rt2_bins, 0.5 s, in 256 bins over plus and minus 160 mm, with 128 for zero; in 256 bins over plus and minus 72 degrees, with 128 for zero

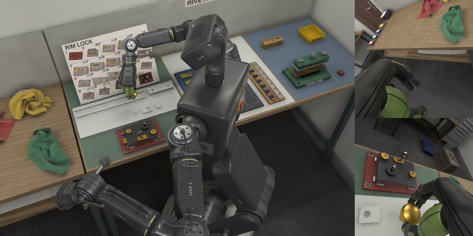R 451 -147 944, 0 1 -100, -25 97 1, 33, tips 15 23 124, 24 71 125, 6 70 125, -10 42 56, -22 41 51. L 300 484 1101, 0 -1 -100, -100 0 0, 36, tips 15 -21 125, 24 -72 126, 6 -72 126, -10 -40 66, -22 -39 60. Base. Camera -233 861 2169, 27 -59 -76, -92 -39 -2

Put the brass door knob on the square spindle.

0 61 192 124 128 128 128 208 128 128 128 128 128 128 128 128 128 128 128 128 128 128 128 128 128 128 128 128 128 158 128 128 128 128 128 128 128 128 128 128 128 128 128 128 128 128 128 128
